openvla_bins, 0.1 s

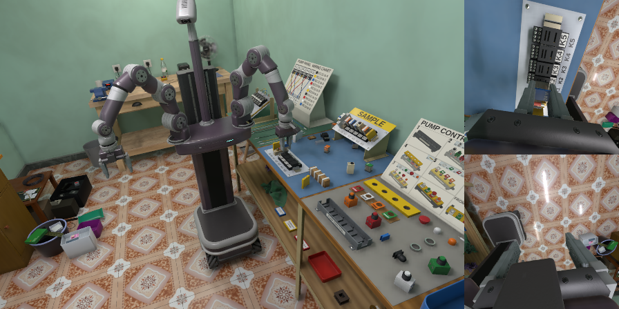R -522 81 1223, 10 86 51, -94 24 -22, 94. L 281 -39 1390, 10 86 50, -95 23 -21, 27. Base. Camera 776, -10 -86 -51

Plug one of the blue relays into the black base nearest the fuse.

128 128 128 128 128 128 255 128 129 129 128 128 128 0 128 128 128
